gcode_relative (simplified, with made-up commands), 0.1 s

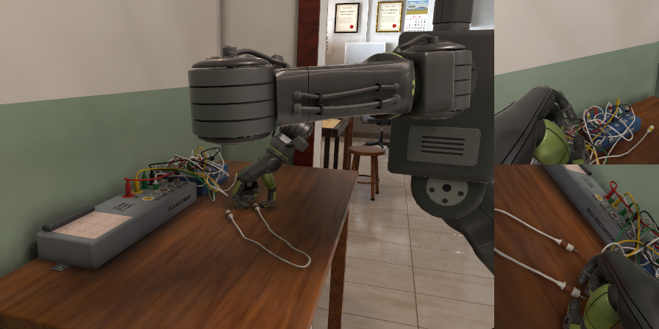R 404 11 -5, -4 7 -100, 83 56 1, 13, tips 17 27 106, 17 67 108, 7 44 74, -10 40 66, -21 39 60. L 473 60 200, 28 -59 -76, -92 6 -38, 12, tips 17 -27 106, 18 -66 108, 7 -43 75, -10 -40 66, -21 -39 59. Base. Camera 33 881 333, 40 -89 -23, -91 -41 1

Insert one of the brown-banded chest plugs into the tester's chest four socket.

T1 G91 G1 X0.0 Y0.0 Z0.0 A0.0 B0.0 C0.0 S5.4
T2 G91 G1 X0.0 Y0.0 Z0.0 A0.0 B0.0 C0.0 S12.6
